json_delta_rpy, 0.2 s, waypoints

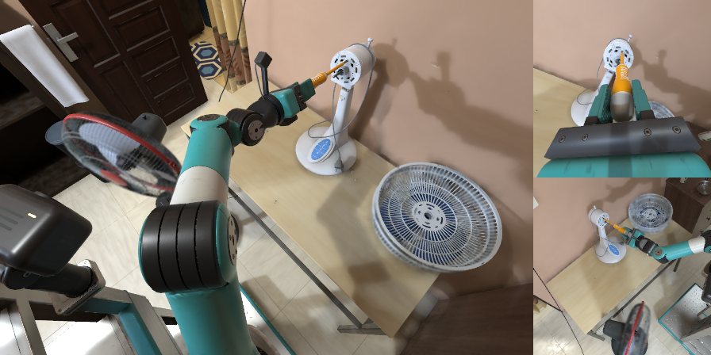R 731 235 1173, 99 7 -15, 14 -80 58, 31. Camera 359 -86 1589, 31 41 -86, 74 -67 -6

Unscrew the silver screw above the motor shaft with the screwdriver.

{"arm": {"position": {"x": 6.8, "y": 0.2, "z": 4.3}, "rotation": {"roll": -0.3, "pitch": -0.8, "yaw": 0.4}, "grip": 0.22}}
